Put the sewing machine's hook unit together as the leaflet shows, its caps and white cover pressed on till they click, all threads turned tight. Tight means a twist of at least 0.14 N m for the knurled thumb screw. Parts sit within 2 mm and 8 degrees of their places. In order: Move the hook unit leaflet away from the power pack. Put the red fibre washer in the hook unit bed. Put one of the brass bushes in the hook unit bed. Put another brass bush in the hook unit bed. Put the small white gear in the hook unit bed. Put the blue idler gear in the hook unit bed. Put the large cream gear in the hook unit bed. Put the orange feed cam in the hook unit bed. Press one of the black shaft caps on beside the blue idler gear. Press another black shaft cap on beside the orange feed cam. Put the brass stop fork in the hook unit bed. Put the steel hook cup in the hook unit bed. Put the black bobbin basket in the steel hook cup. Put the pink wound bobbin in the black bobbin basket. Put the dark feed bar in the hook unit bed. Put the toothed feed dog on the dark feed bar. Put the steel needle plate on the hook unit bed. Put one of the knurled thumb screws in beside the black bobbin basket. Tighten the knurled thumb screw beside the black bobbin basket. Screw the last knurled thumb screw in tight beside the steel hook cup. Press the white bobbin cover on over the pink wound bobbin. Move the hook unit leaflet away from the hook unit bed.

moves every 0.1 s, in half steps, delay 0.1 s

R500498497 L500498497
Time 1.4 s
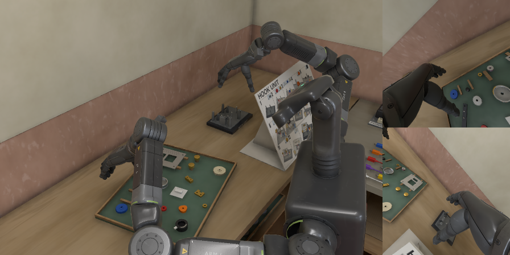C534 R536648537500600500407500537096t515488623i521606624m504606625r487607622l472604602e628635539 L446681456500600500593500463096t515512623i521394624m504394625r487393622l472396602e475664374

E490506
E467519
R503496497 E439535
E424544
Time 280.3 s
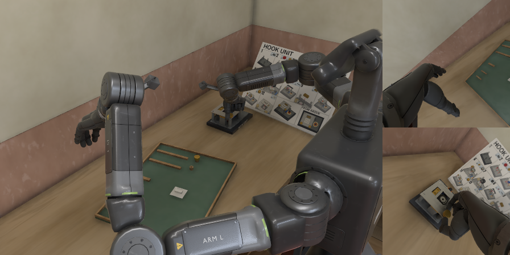C534 R535695562501600499520501598011t517529606i518565608m506545563r489543556l478542551e610630541 L445630424500600500578500437096t515512623i521394624m504394625r487393622l472396602e472635351

R503498500499376502500e609500506
R503498500499382502500
R502496501500392503500e578496496
R501498498500402503500
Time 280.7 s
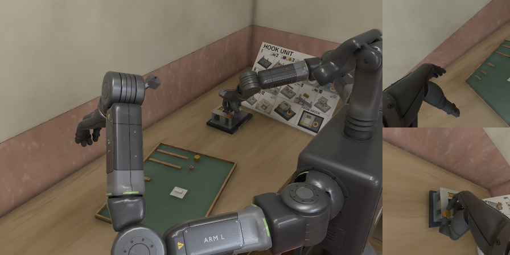C534 R535695562502600499443502582011t517529606i518565608m506545563r489543556l478542551e628630542 L445630424500600500578500437096t515512623i521394624m504394625r487393622l472396602e472635351

R500498500499410502500e534496497
R502498501499418502500
R502498501497422503500
R502496501499424502500
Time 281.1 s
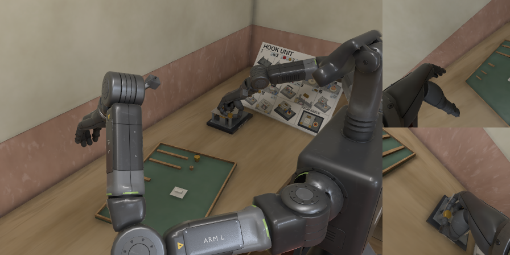C534 R535695562502600500407502536011t517529606i518565608m506545563r489543556l478542551e633631541 L445630424500600500578500437096t515512623i521394624m504394625r487393622l472396602e472635352

R502496501499424502500
R500496500499422502500e475540503
R500498500499414502500e453558503
R500500497499400502500e430562500
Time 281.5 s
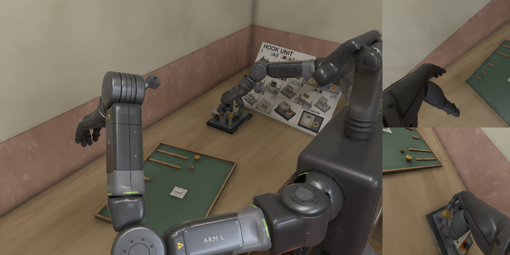C534 R535694562501600499401501485011t517529607i518565608m506545562r489543556l478542551e628638542 L445630424500600500578500437096t515512623i521394624m504394625r487393622l472396602e472635351

R501500498499388502500
R500500497499378502500
R500496497500398500500t500505500m500499512r501497510l501497509
R501496496500442500500
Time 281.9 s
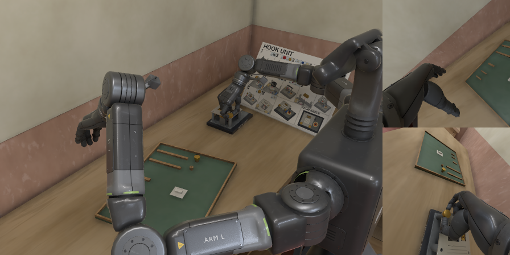C534 R535695562500600499437499422010t517529607i518565608m507545563r490543556l478542551e607644540 L445630424500600500578500437096t515512623i521394624m504394625r487393622l472396602e472635351

R503494497503482500500t500501499i500499500r500498508
R501496498503500500500t500504498i500496499m500500501r500500501l500500501
R501496498503524497500t500507496i501493497m500500497r500500497l501500497
R500498500503568497500t501508496e578494512
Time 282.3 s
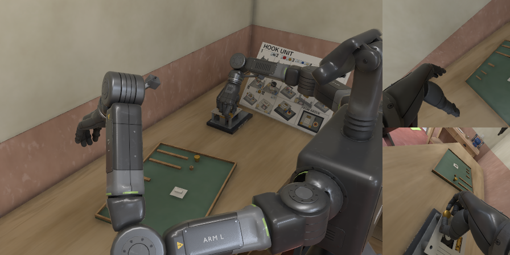C534 R535695562500600499449499414008t517530607i518563607m507543573r490540565l479539559e606644540 L445630424500600500578500437096t515512623i521394624m504394625r487393622l472396602e472635351

R502496501501602498500t501509496i501494497m500500497r500500497
R503496500502612501500t501507497i501495498m500500497r500500497l500500497
R503496500502608501500t500508497i501494498m500500497e595482500
R501496498502600501500m500500497r500500497
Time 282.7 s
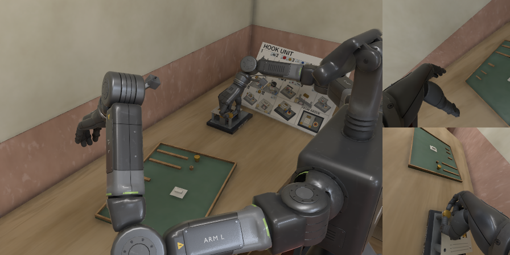C534 R535695562501600500408501462007t518531607i518563607m507543569r490540561l479539555e627642542 L445630424500600500578500437096t515512623i521394624m504394625r487393622l472396602e472635351

R501496498502592501500i501493497m500500497r500501497l500501498
R501496498500586500500t501508496m500500497l500501498
R501498498500582500500
R501498498500582500500m500501498r499501498l500501498
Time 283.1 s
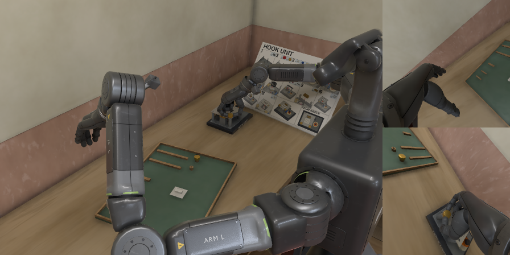C534 R535695562501600499402501522007t517531607i518563607m507544565r490541558l479540553e634638541 L445630424500600500578500437096t515512623i521394624m504394625r487393622l472396602e472635351

R503498497500586500500
R503498497500594500500
R501498498501604498500m500501499r500502499l500501499
R501498498501614498500
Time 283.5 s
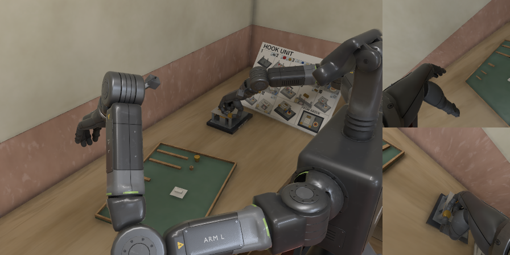C534 R535695562500600499431501573008t517531607i518563607m507545564r490542556l478541551e630639542 L445630424500600500578500437096t515512623i521394624m504394625r487393622l472396602e472635351

R501496498501620498500e405502503
R501496498501622498500
R501496498500624497500
R503498497500626497500e386506482
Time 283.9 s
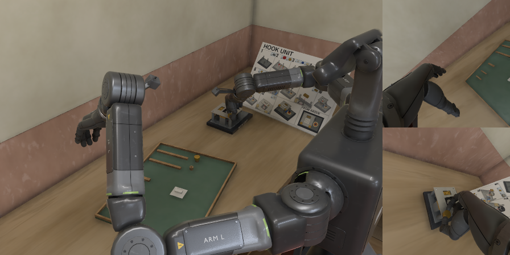C534 R535695562500600500504500600008t517531607i518563607m507545563r490543555l478542550e611640541 L445630424500600500578500437096t515512623i521394624m504394625r487393622l472396602e472635352

R501498496500620497500t501507497i501495498e392488477
R501496496500582497500t500503499i500498499e423476481
Rt500499500i500501500
R503496497498504499500t500498500e491482498
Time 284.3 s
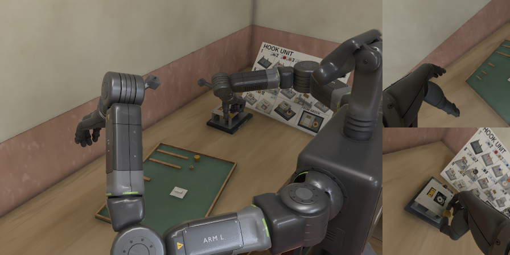C534 R535695562500600500565500576008t516531607i518564608m507545563r490543555l478542550e596638538 L445630424500600500578500437096t515512623i521394624m504394625r487393622l472396602e472635351

R504498498498490499500e502484501
R504498498498456499500
R503498500498414499500
R503498500499384502500
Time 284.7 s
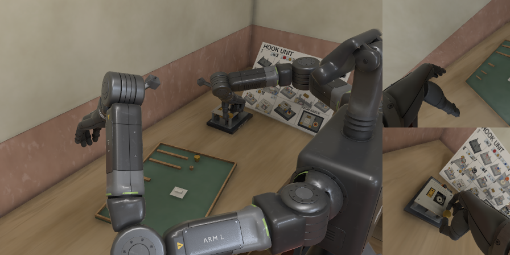C534 R535695562501600499550500586011t517529606i518565608m507545563r490543555l478542550e602635540 L445630424500600500578500437096t515512623i521394624m504394625r487393622l472396602e472635351

R503498500499376502500
R503498500499376502500
R503498500499376502500e608498503
R503498500500384503500
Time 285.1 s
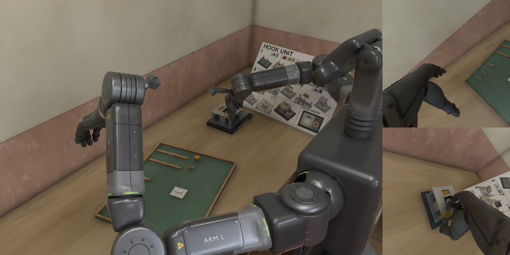C534 R535695562502600499471501596011t517529606i518565607m507545563r490543555l478542550e623634542 L445630424500600500578500437096t515512623i521394624m504394625r487393622l472396602e472635351

R503498500500394503500
R500496500499402502500
R500496500499412502500i500499499e529498496
R502498501497418503500
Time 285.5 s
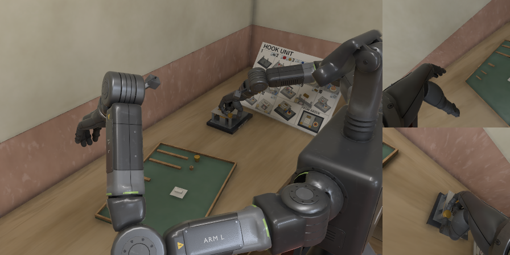C534 R535695562502600500416502554011t517529606i518565607m507545563r490543555l478542550e633635541 L445630424500600500578500437096t515512623i521394624m504394625r487393622l472396602e472635352

R502498501497420503500i500499500
R502498501499420502500
R500496500499418502500
R498496499499412502500e458548502
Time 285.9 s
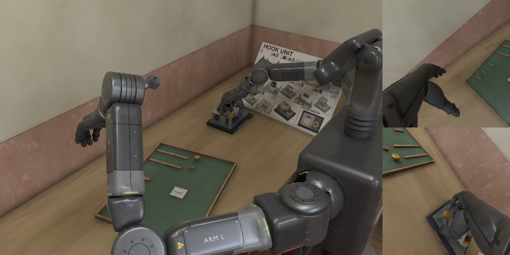C534 R535695562501600500400501503011t517529607i518564607m507545563r490543555l478542550e631637541 L445630424500600500578500437096t515512623i521394624m504394625r487393622l472396602e472635351

R498498499499400502500
R501500498499388502500
R501498498499382502500
R500496497499392502500t501502499m500498511r500497511l501497509
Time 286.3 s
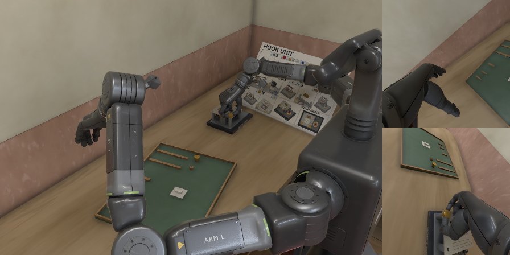C534 R535695562501600499421500439011t517529607i518564607m507545563r490543555l478542550e614644541 L445630424500600500578500437096t515512623i521394624m504394625r487393622l472396602e472635351

R501496496500434500500t501505498i500496499m500498510r500497509l501497508
Rt501508497i501493497m500499504r500499504l501499503
R504496498503500500500m500500497r500500497l501501498
R503496500501518498500t501509497i501494497
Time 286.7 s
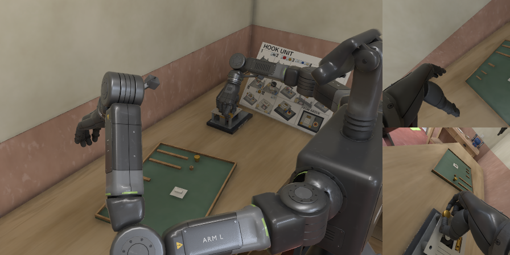C534 R535695562500600499450499413008t518530606i518563607m507543571r490541563l479539557e605644540 L445630424500600500578500437096t515512623i521394624m504394625r487393622l472396602e472635351

R503498500503558497500m500500497r500500497l500500498
R503498500503596497500i501493497m500500497r500500497l500500498e612496511
R503498500503614500500m500500497l500500498
R503498500502612501500m500500497r500501498l500501498
